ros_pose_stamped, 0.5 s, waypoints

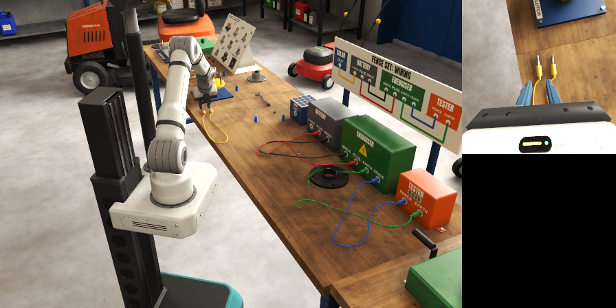R -50 694 913, -21 36 -91, 86 50 0, 28. Base. Camera 608 -1095 1801, -24 82 -53, 96 26 -5
pose: {position: {x: -0.0503, y: 0.6945, z: 0.9126}, orientation: {x: -0.487, y: -0.847, z: -0.107, w: 0.187}}
gripper: {position: 0.0284}
base: {forward: 0.0000, left: 0.0000, turn_left: 0.000}

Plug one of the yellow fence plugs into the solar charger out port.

pose: {position: {x: -0.0640, y: 0.7225, z: 0.8647}, orientation: {x: -0.479, y: -0.851, z: -0.105, w: 0.187}}
base: {forward: 0.0002, left: 0.0000, turn_left: 0.000}
